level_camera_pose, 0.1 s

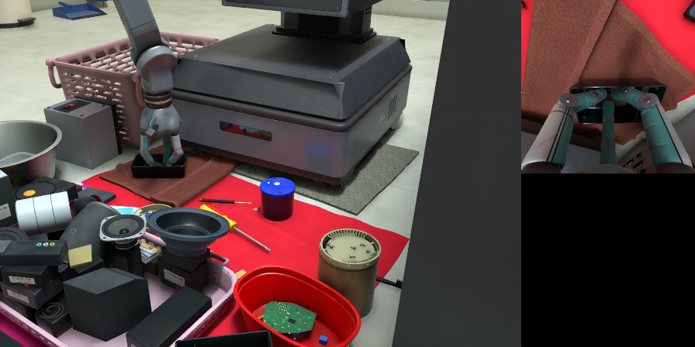R -228 528 1045, 0 100 0, -85 0 53, 10, tips 0 -11 146, 11 7 146, -12 8 146. Camera 562, 0 47 88, 100 0 0
R443632511500600500415500553010t500500500i500500500m500500500

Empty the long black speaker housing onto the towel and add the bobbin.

R443633511500600500415500553000t500505498i492496496m507498497
